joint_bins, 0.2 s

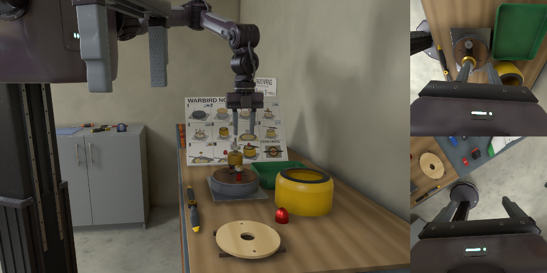R joints -22 134 26 119 -65 33 145, 420 -292 370, 0 0 -100, 0 -100 0, 110. L joints 111 59 -127 109 -68 4 -114, 443 301 198, 1 0 -100, 94 33 1, 39. Torso joints 898. Base. Camera 592 -578 374, -29 93 -21, 95 30 -1

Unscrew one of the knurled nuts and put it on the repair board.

128 128 128 128 128 128 128 255 119 144 129 138 130 115 42 85 128 128 128 128
